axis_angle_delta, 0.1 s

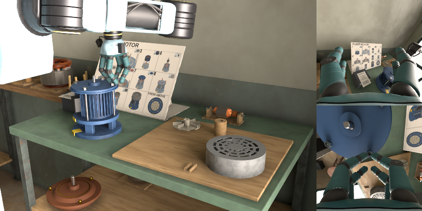R 415 -69 195, 0 0 -100, 97 -24 0, 7, tips 19 -11 131, 19 12 131, -19 11 131, -19 -11 131. L 412 366 404, 80 -60 -7, -55 -77 31, 112, tips 19 66 131, 19 -66 131, -19 -66 131, -19 66 131. Base. Camera -441 -784 472, 80 51 -32, 54 -84 -1

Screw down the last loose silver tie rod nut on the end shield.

right position: 1.1 0.0 -0.1; rotation: 0.00 0.00 1.00 35.5; thumb: -0.1 0.0 0.0; index: 0.0 -0.1 0.0; middle: 0.0 0.0 0.0; ring: 0.0 0.0 0.0
left position: 0.0 0.0 0.0; rotation: 1.00 -0.01 0.00 0.1
base: 0.0 0.0 0.0
